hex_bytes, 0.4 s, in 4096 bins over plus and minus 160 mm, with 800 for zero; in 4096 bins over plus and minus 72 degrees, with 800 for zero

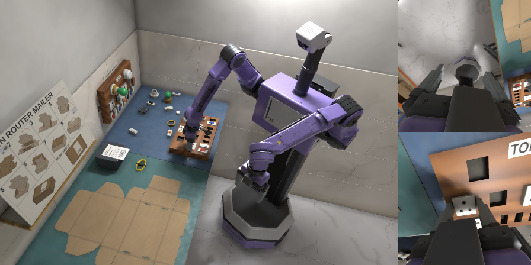R 39 1107 1054, 0 100 0, 24 0 97, 57. L 256 888 625, 0 100 0, -69 0 72, 94. Base. Camera 1162, 5 69 72, 100 -7 0

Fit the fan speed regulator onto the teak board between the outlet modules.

8F189C6F97FF7FE78B65B800800800800800800000800800800
